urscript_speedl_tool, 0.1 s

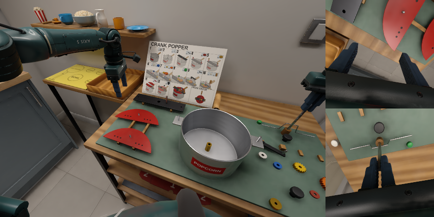R 523 313 372, 0 100 -1, -93 0 36, 7. L -184 327 517, 1 100 0, -7 0 -100, 78. Base. Head 9 41. Camera 1312, 0 65 76, 100 0 0

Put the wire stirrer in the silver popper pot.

speedl(in_tool([0.075, 0.108, -0.144, 0.00, 0.00, 0.00]), a=5) # right
rq_move(255) # right
speedl(in_tool([0.000, 0.000, 0.000, 0.00, 0.00, 0.00]), a=5) # left
rq_move(74) # left
set_base([0.000, 0.000, 0.00])
set_head([0.00, 0.00])
